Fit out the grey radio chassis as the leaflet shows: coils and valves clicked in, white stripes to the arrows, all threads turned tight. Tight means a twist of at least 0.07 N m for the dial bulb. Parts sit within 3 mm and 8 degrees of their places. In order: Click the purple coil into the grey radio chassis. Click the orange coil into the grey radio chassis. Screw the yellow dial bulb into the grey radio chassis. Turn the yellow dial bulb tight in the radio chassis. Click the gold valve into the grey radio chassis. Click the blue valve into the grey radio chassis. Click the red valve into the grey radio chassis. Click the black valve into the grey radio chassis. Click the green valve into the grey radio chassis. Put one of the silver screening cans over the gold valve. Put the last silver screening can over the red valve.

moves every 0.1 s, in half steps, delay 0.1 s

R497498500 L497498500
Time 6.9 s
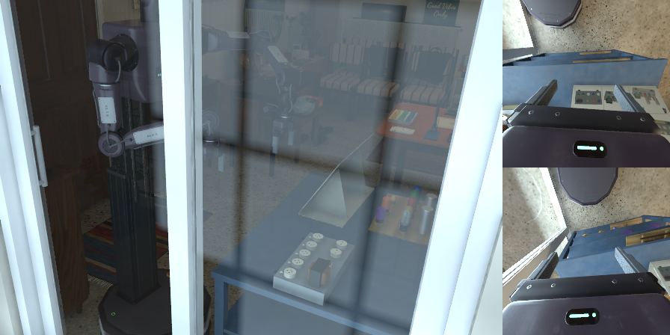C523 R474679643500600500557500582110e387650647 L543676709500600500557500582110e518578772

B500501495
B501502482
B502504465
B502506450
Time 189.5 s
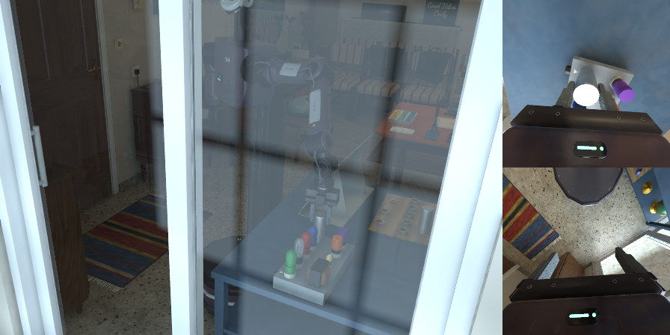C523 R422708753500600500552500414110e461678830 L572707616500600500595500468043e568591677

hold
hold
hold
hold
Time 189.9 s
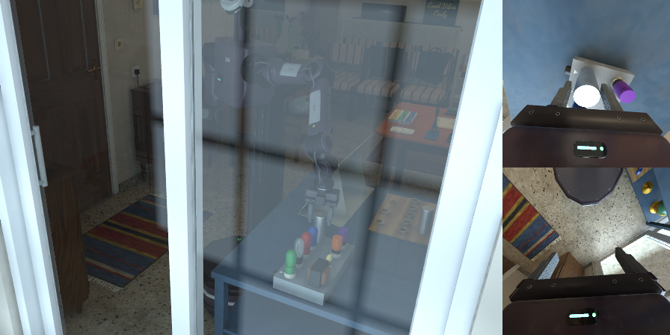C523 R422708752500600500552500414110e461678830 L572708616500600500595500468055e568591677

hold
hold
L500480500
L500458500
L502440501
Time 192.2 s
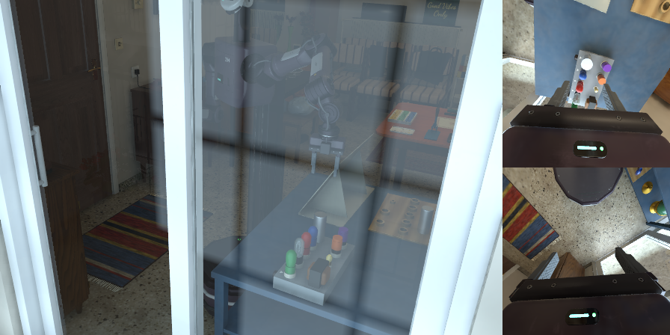C523 R422708752500600500552500414110e461678830 L571660614500600501595500469062e569570687

B493495500
B484490499
B475485498
B468481498
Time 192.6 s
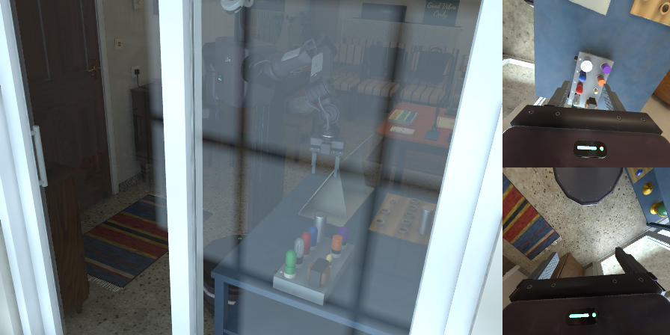C523 R423708755500600501551500414110e463678834 L572661617500600501595500469062e571570691

B461477498
B455473498
B450470497
B447468497
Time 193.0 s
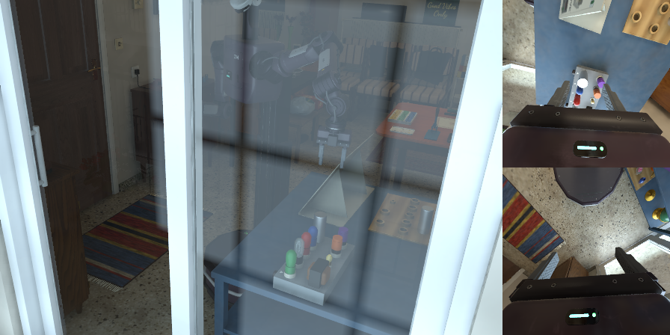C523 R432708774500600500551500414110e473678851 L581660634500600501595500469062e580569708

B445467497
B443466497
B442465496
B443465497
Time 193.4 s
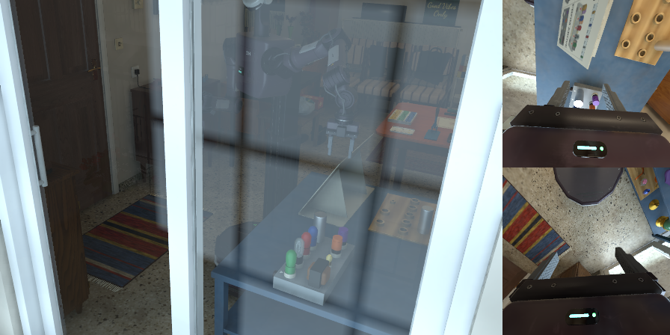C523 R444708796500600500550500414110e487678876 L591660655500600501595500468062e592570732

L500498503 B446467497
B449470497
B453472497
B459476498
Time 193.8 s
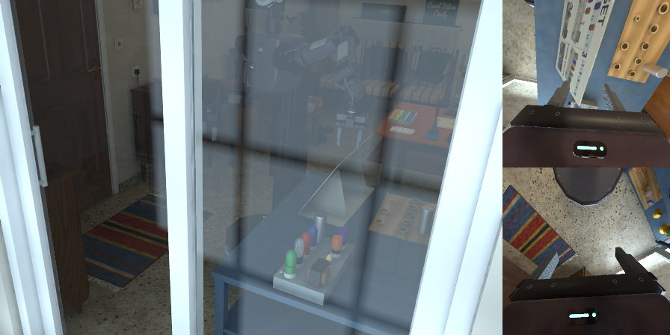C523 R459707826500600500549500413110e501678901 L604660683500600500594500467062e605570756

B466480498
B473484498
B481488499
B490493500
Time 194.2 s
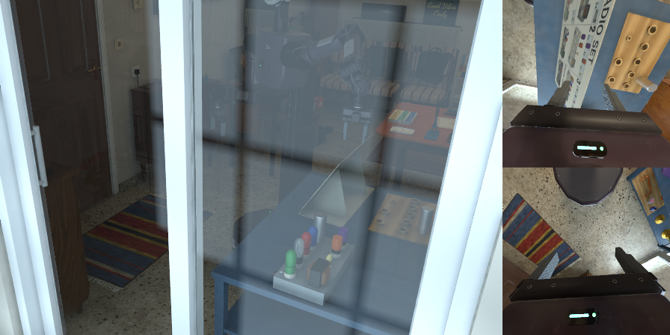C523 R467707840500600500549500413110e510678917 L612660697500600500594500466062e613570771

B496499500
B495506499
B489514498
B483522497
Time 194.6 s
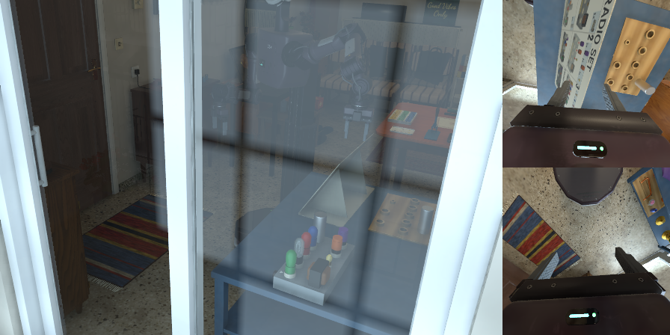C523 R470708844500600500548500413110e513678920 L614660700500600500594500466062e615570773

B476530496
B470537495
B466542494
B463546493
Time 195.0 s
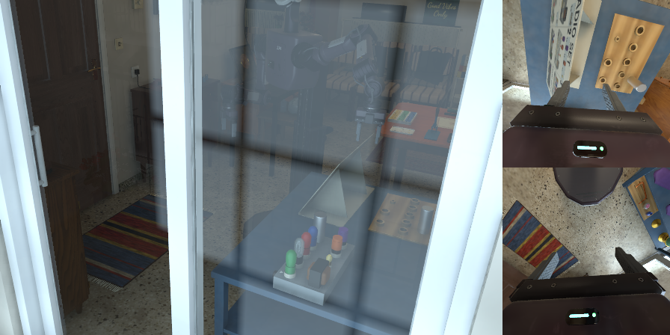C523 R485707839500600500547500412110e528678915 L627660694500600500594500465062e629570767

B461549492
B460552492
B460552493
B459551493
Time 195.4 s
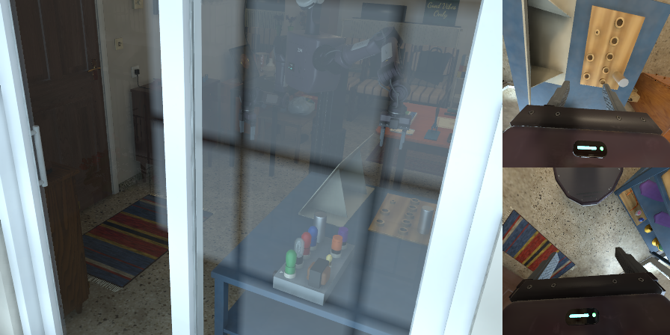C523 R509708830500600500545500411110e554678904 L648660681500600501593500463062e652570754

B461549493
B463546493
B467541494
B472535495
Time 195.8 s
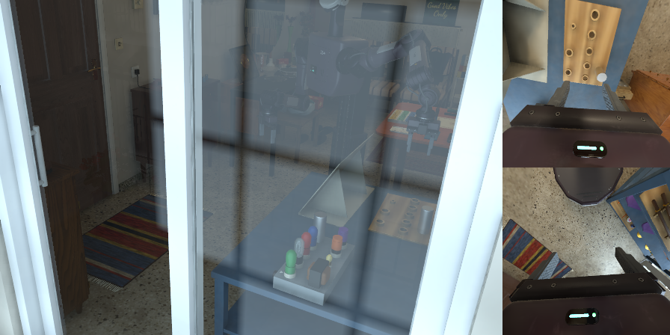C523 R531707821500600500544500410110e580678893 L668660670500600501592500461062e675570742

B477529496
B483522497
B489514498
hold
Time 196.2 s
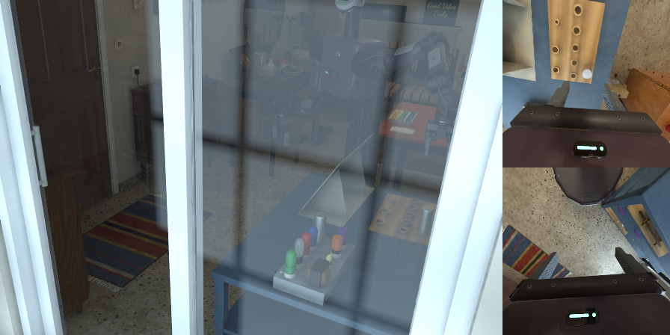C523 R549707814500600500542500409110e596678887 L683660660500600501591500459062e689570734

hold
hold
hold
hold
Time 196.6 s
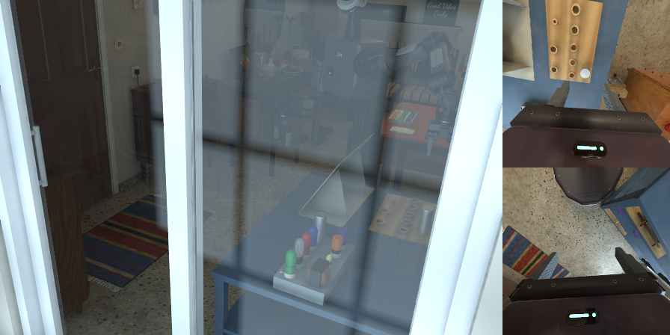C523 R549708814500600500542500409110e598678886 L683660660500600500591500459062e690569733

hold
hold
hold
hold
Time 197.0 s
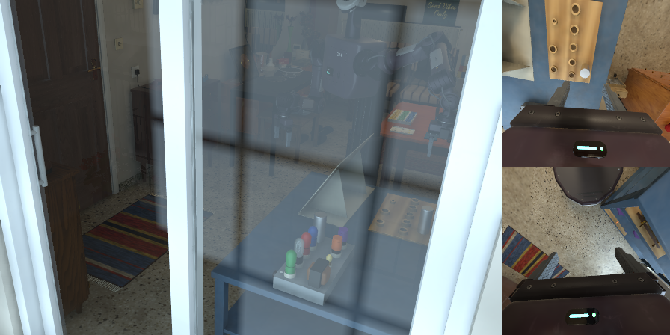C523 R550707813500600500542500409110e598678886 L684660659500600501591500459062e690570733

hold
L500518503
L500542500
L498560493
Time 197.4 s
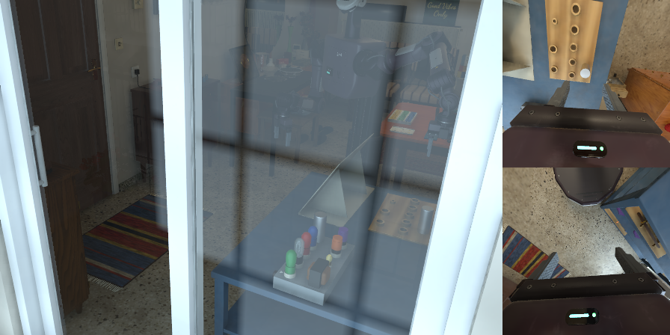C523 R550708813500600500542500409110e598678886 L684662660500600501591500459062e690570732

L493568487
L486572476
L482574468
L485568473
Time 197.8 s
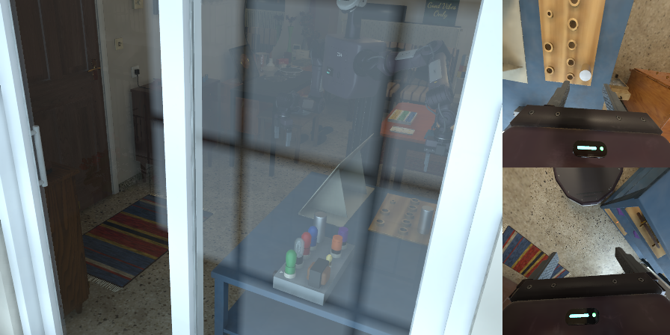C523 R550707813500600500542500409110e598678886 L682677656500600501591500459062e688579727

L491560485
L497556495
L498554499
L500554500
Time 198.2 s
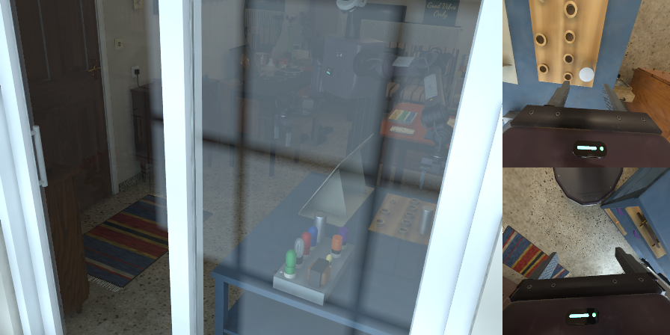C523 R550708813500600500542500409110e598678886 L679691651500600501591500459062e684589720

L500554503
L500546503
L500534503
L500518503
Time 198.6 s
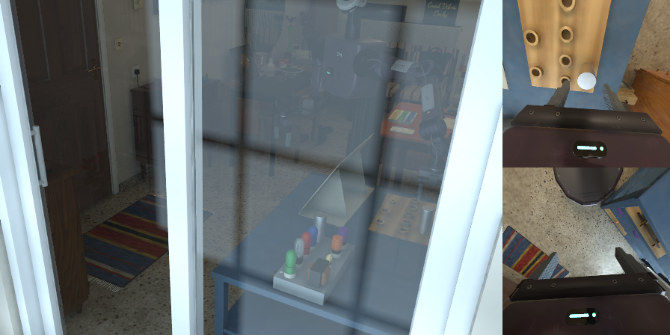C523 R550708813500600500542500409110e598678886 L679703651500600501591500459062e681596718

L502504504
L502498504
hold
hold
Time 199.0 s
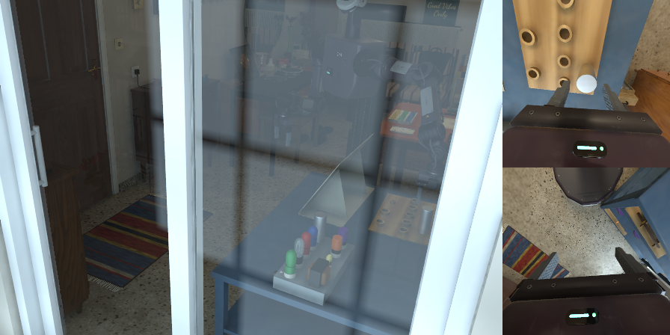C523 R550707813500600500542500409110e598678886 L679706651500600501591500459062e680597718

L502514504
L503530505
L502536504
L503534502
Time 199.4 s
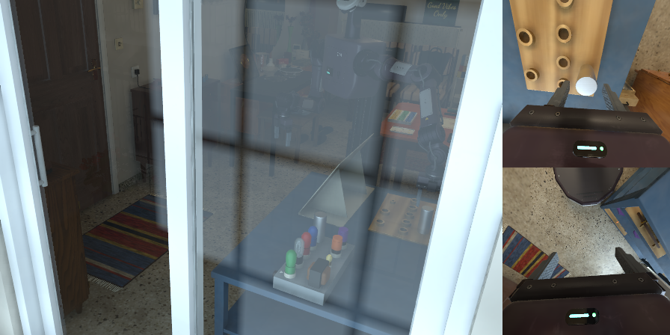C523 R550708813500600500542500409110e598678886 L679709651500600501591500459062e679599717

L500526503
L502518504
L501510506
hold
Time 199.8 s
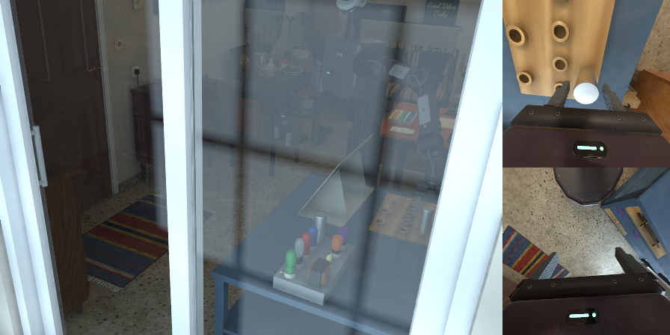C523 R550708813500600500542500409110e598678886 L679716651500600501591500459062e677603716

L500498503497500500500
L500496503497500500460
L502496504500500500460
L500498503500500500460
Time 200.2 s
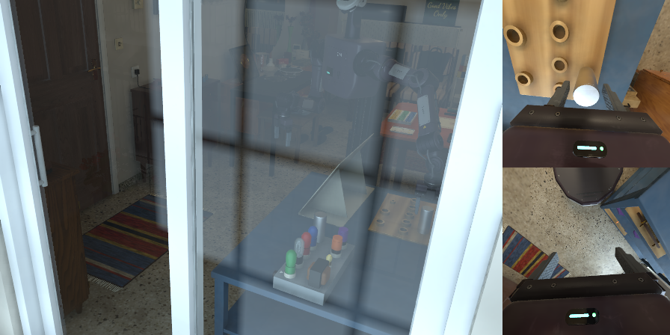C523 R550708813500600500542500409110e598678886 L679717651500600500591500459062e678603716

hold
L500498503500500500460
L500498503500500500490
L502498504500500500490
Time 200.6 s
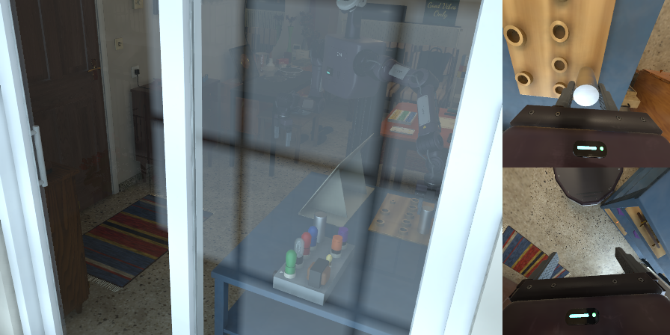C523 R550708813500600500542500409110e598678886 L679717651500600500591500459043e678603716

L502498504500500500490
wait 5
L500476503
L500452503
L502434504
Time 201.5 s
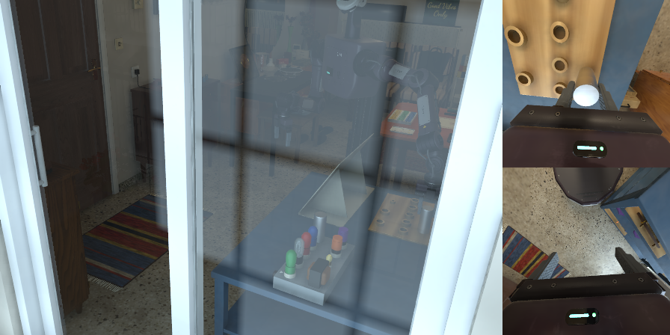C523 R550708813500600500542500409110e598678886 L679715651500600500591500459043e678602716

L505424507
L508420506
L509420505
L515418507
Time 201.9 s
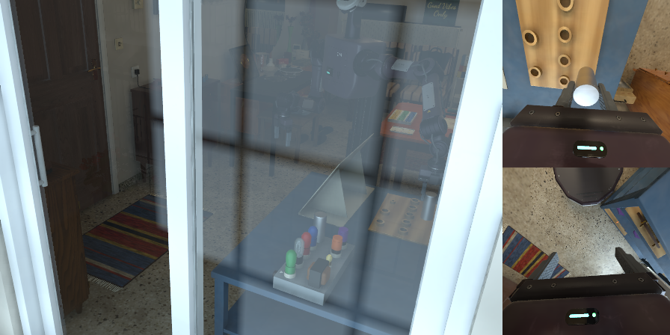C523 R550708813500600500542500409110e598678886 L680699651500600500591500459043e682593719

L525412507
L531408509
L535408510
L529418508
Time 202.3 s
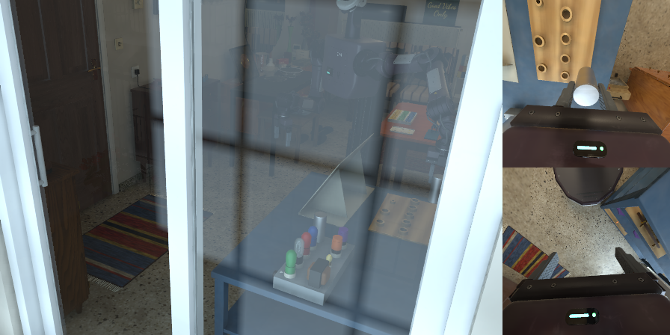C523 R550708813500600500542500409110e598678886 L685681652500600500591500459043e686582724

L518430506
L512436504
L508438503
L505438504
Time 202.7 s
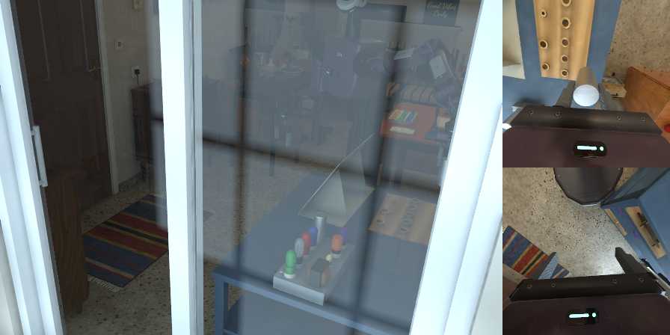C523 R550708813500600500542500409110e598678886 L690664652500600500591500459043e686575727

L503438505
L503440505
L502440504e475470503
L499448504e473470505
